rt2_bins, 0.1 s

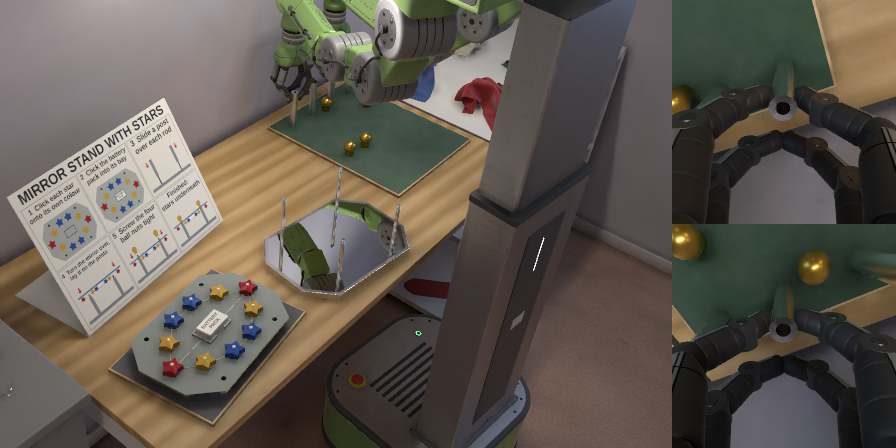R 616 -179 100, 0 0 -100, 28 96 0, 11, tips 18 -13 146, 18 14 146, -18 5 143, -18 -6 143. L 598 -20 100, 0 -1 -100, 28 96 -1, 11, tips 18 13 146, 18 -14 146, -18 -6 143, -18 5 143. Base. Camera -687 1255 1172, 50 -59 -64, -71 -70 8

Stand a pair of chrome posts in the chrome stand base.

0 128 128 131 128 128 128 255 128 128 128 128 128 128 128 128 128 128 128 128 128 128 131 128 128 128 255 128 128 128 128 128 128 128 128 128 128 128 128 128 128 128
